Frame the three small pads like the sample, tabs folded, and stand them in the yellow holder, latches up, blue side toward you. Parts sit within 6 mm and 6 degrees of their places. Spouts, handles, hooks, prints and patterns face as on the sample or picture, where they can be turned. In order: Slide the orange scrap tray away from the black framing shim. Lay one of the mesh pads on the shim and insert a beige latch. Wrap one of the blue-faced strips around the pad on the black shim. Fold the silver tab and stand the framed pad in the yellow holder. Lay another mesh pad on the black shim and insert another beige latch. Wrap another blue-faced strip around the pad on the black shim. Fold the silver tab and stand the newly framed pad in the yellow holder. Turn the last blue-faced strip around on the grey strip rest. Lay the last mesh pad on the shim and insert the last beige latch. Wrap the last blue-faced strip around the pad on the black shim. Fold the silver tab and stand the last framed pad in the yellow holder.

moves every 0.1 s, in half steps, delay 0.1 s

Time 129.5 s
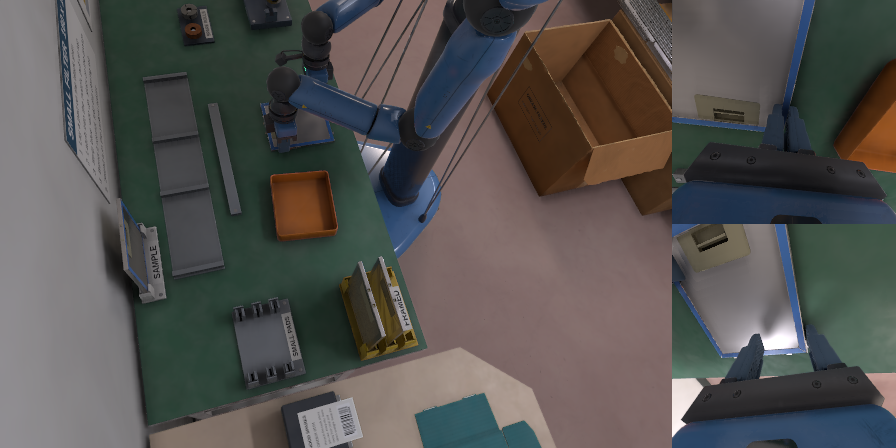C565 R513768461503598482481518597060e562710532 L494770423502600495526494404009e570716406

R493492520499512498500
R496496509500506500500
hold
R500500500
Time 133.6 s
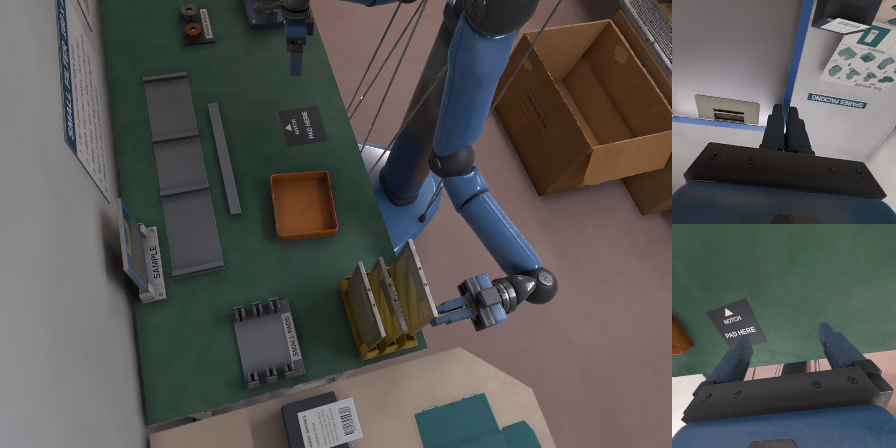C565 R498749477502598481489519597094e569711517 L567715298405500470530500405009e587714387

L504508500500496500500
L507518501500494500500
L505526502
L501532502
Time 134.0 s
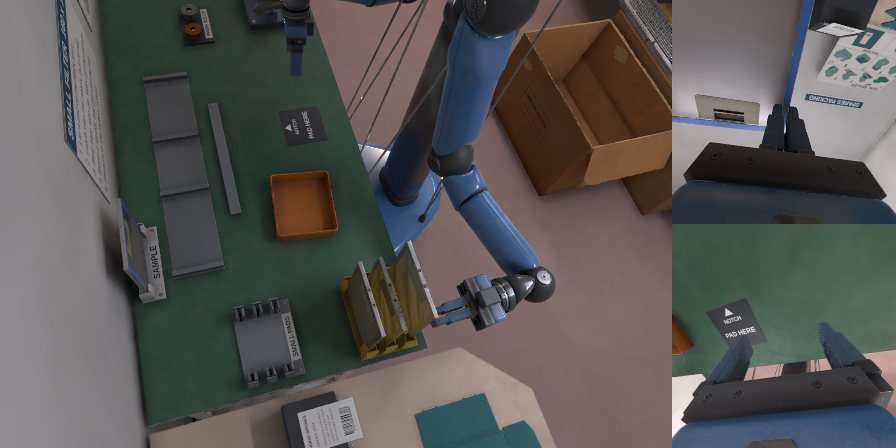C565 R499749477502598481489519597094e569711517 L568718298406500467533500406009e586715388

L500538500
L497552499
L495570496
L494576494
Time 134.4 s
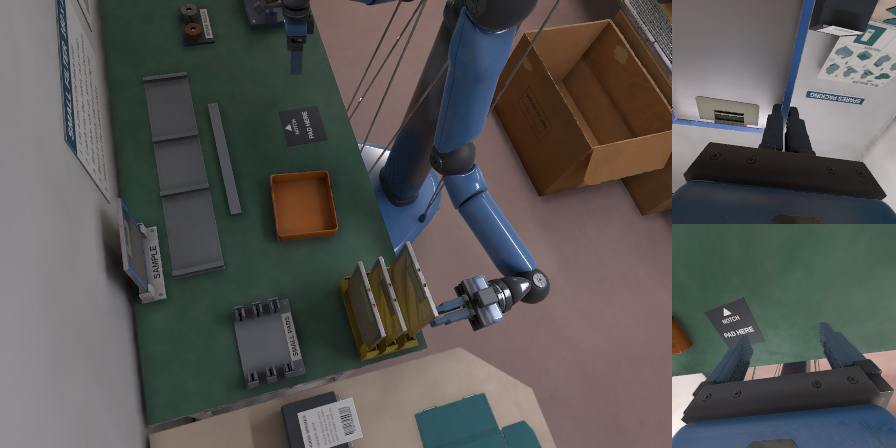C565 R499749479502598480488520597094e569711517 L569722299406495467533497406010e587714387

L494566494
L495554496
hold
hold
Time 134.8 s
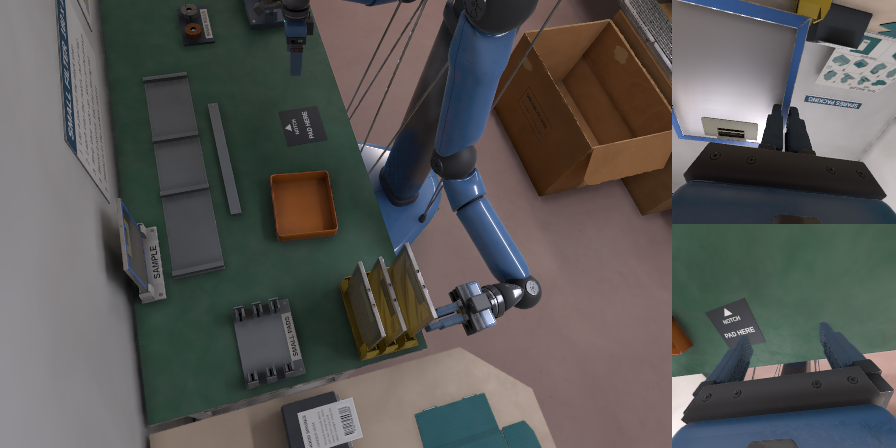C565 R499749478502598481489519597094e569711517 L569729299406495467533499405010e587714386

L496530497
hold
R499498494 L498528496
L499514498504500495500
L498498501502500499500
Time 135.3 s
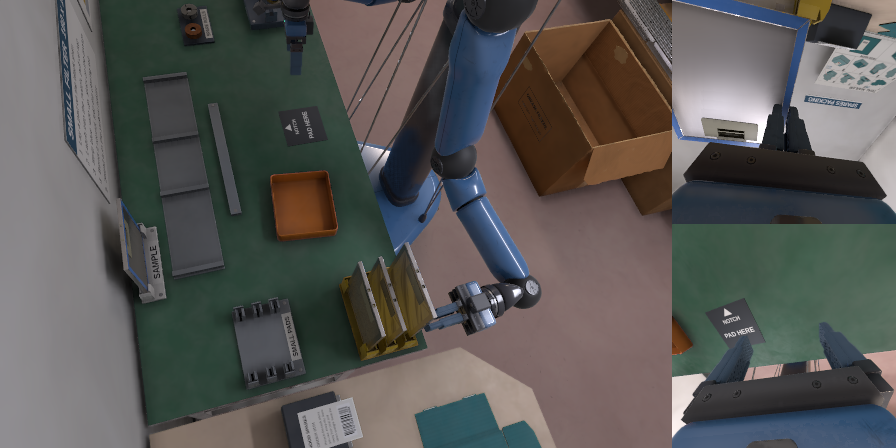C565 R498749478502598481489519597094e569711517 L569729299406495467533499406009e587714386

L495494498501504502500
L494492497502508504500
hold
hold
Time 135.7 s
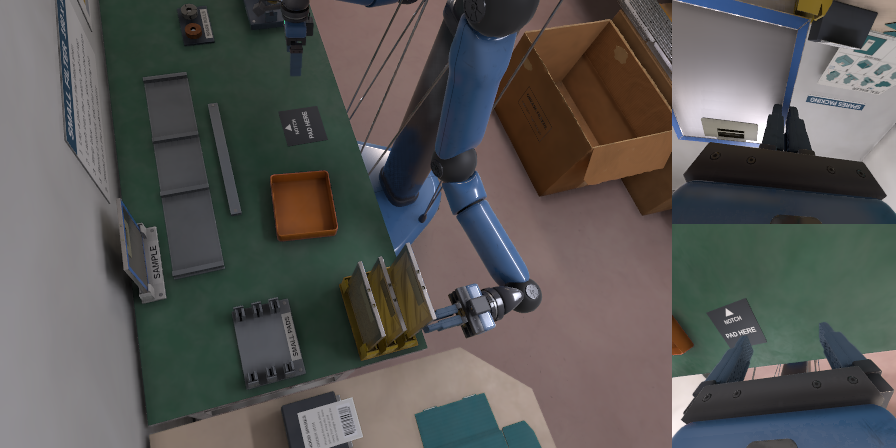C565 R498749477502598481488519598094e569711517 L568728298405495470530500405009e588714385

L498498501
hold
hold
hold
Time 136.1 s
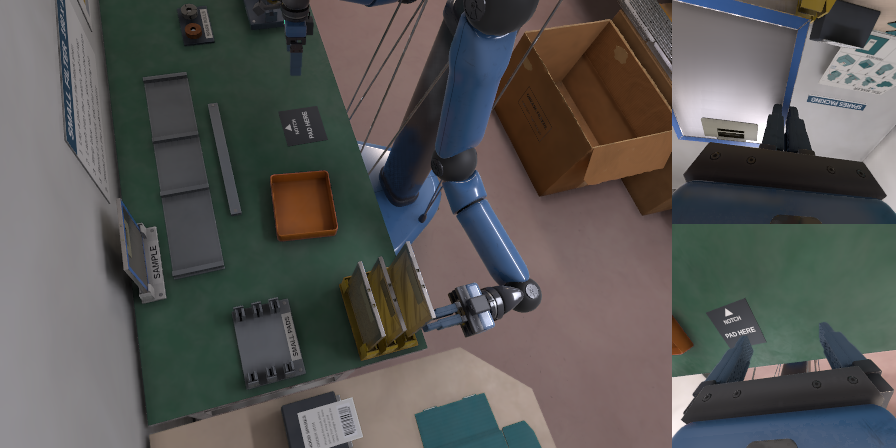C565 R498749478502598481489519597094e569711517 L567728298405494470530500405009e588714385

hold
hold
L503512501
L503524501
L502530499
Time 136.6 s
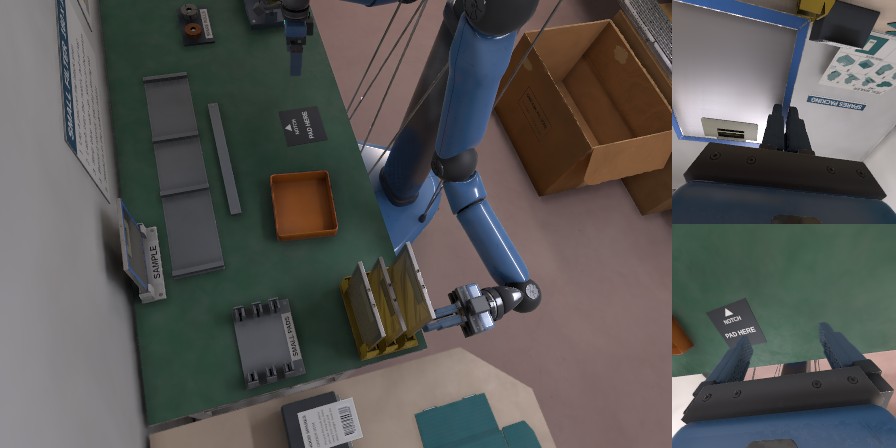C565 R498749478502598481489519597094e569711517 L568729298405494470530500405009e588714385

L499536498
L500540500
L501542502
L500534500
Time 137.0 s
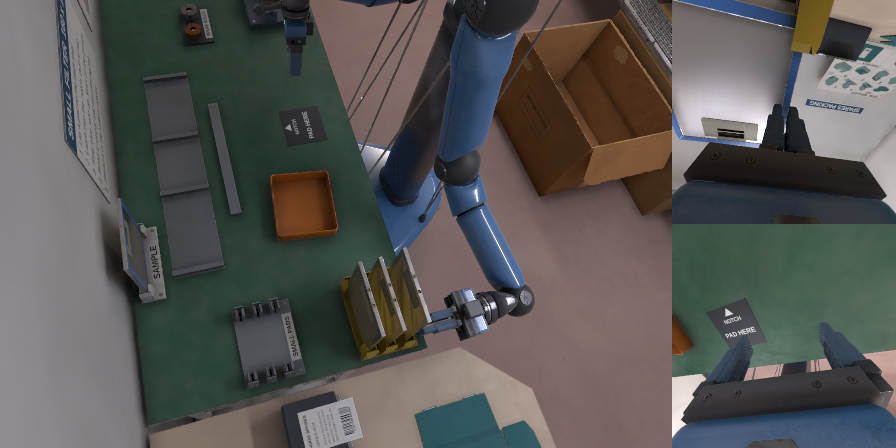C565 R498749477502598481489519597094e569711517 L568737298405494470530500404009e589713382

L500522500
L500510500
hold
hold
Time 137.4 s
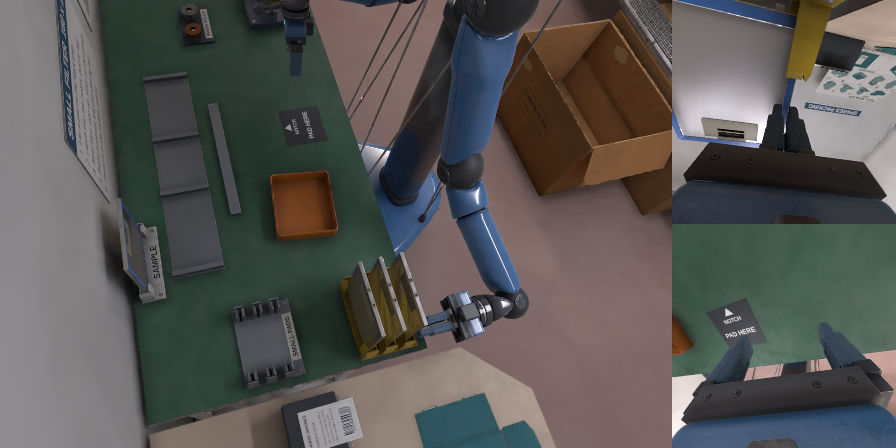C565 R498749477502598481489519597094e569711517 L568742298405494470530500405009e590712380

L500502500500500500515
hold
hold
L498500501
hold
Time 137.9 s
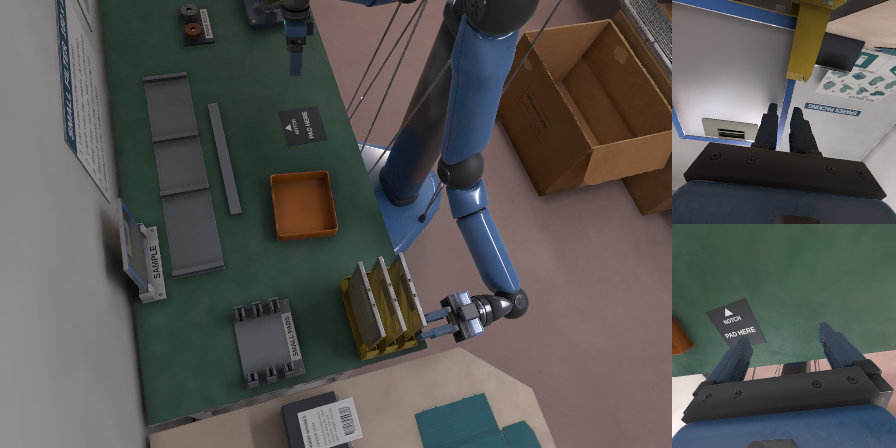C565 R498749478502598481489519597094e569711517 L568742298405494470530500405024e590712380

hold
L508500502
L519500506
L527498499500500500540
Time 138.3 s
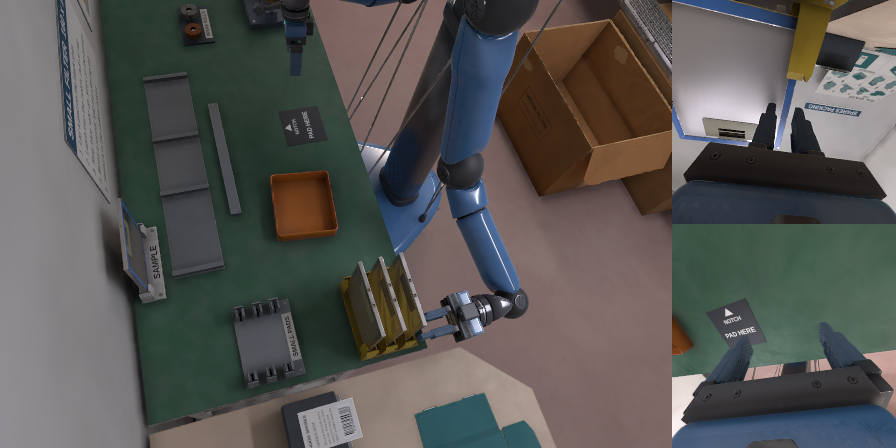C565 R498749477502598481489519597094e569711517 L568742299405494470530500405024e590712380

L531492485501502497540
L538488470502504495540
L549484457502504495540
L553482455502502495540
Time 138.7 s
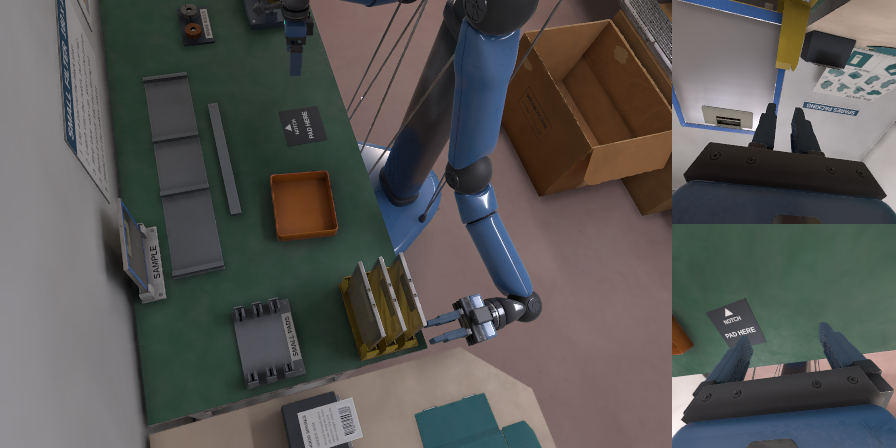C565 R498749478502598481489519597094e569711517 L575741296404496471529500404025e595710375

L544484464502502495540
L525490479503502496540
L510496492
hold
